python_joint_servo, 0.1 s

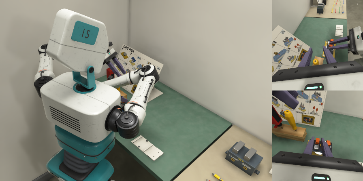R joints 104 -9 -110 111 -119 98 135, 434 28 135, 72 -19 -67, -24 -97 1, 30. L joints 99 49 -91 89 -51 65 -51, 522 102 250, 6 -70 -71, -100 -8 0, 48. Torso joints 403. Base. Camera -569 -616 1068, 71 39 -59, 51 -86 4
right.servo_j([1.820, -0.150, -1.926, 1.934, -2.079, 1.717, 2.355])
right.gripper.move(0.030)
left.servo_j([1.730, 0.849, -1.590, 1.549, -0.888, 1.136, -0.887])
left.gripper.move(0.048)
torso.move(0.403)
base.move(0.000, 0.000, 0.000)

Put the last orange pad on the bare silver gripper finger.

right.servo_j([1.823, -0.149, -1.921, 1.938, -2.076, 1.720, 2.354])
